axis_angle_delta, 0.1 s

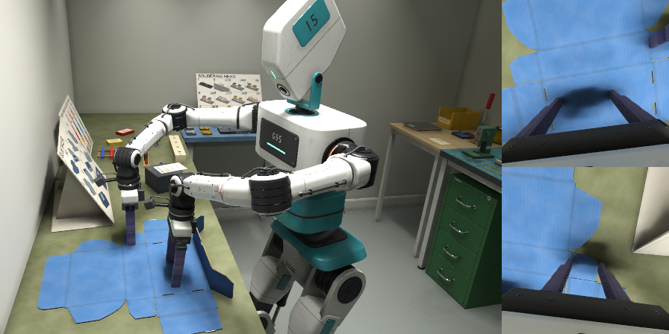R 529 -202 835, 1 4 -100, -20 -98 -4, 63. L 469 20 836, 11 -3 -99, -22 -98 0, 119. Base. Camera 819 1015 1564, -47 -80 -36, -87 48 6

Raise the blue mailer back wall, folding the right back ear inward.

right position: 0.3 0.9 1.0; rotation: 0.94 -0.27 0.21 1.4; gripper: 6.0
left position: -0.4 0.2 -1.5; rotation: 0.19 0.77 -0.60 0.9; gripper: 12.0
base: 0.0 0.0 0.0
